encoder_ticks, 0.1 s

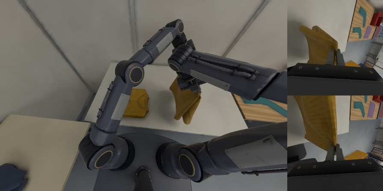R joints -19 10 16 106 -49 102 41, 350 -232 414, 2 -62 -79, 3 -79 62, 6. L joints -33 66 9 24 6 78 -143, 577 -225 414, 2 -61 -79, 3 -79 61, 7. Torso joints 594. Base. Head 6 56. Camera 44 5 795, 55 6 -83, 10 -100 0
1832,2167,2235,3258,1495,3205,2511,6,1673,2803,2151,2325,2111,2936,419,7,594,0,0,2048,2112,2686

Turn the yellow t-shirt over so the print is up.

1833,2165,2235,3259,1495,3204,2510,4,1673,2804,2150,2322,2111,2937,419,6,594,6,47,2048,2113,2686
